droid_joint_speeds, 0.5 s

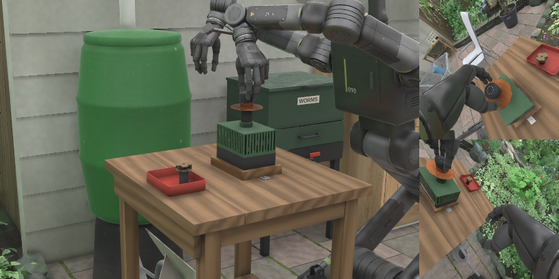R joints 134 65 -101 106 99 -70 18, 502 -273 253, 0 0 -100, 90 43 0, 45, tips 15 17 124, 24 77 125, 6 77 125, -10 40 66, -21 39 60. L joints 127 -7 -107 61 100 -115 136, 533 -3 223, 0 0 -100, -21 -98 0, 52, tips 15 -13 125, 24 -80 125, 7 -80 125, -10 -40 66, -22 -39 60. Torso joints 184. Base. Camera 1424 1340 519, -48 -84 -26, -87 50 1

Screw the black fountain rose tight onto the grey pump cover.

[0.00, 0.00, 0.00, 0.00, 0.00, 0.00, 0.00, 0.53, 0.000, 0.000, 0.000, 0.000, 0.000, 0.000, 0.000, 0.000, 0.000, 0.000, 0.000, 0.000, 0.000, 0.000, 0.000, 0.00, 0.00, 0.00, 0.01, 0.00, 0.00, 0.00, 0.68, 0.002, -0.033, -0.004, -0.002, 0.020, -0.002, -0.002, 0.019, -0.002, 0.000, 0.000, -0.003, 0.002, 0.000, -0.003, 0.000, 0.000, 0.000, 0.000]
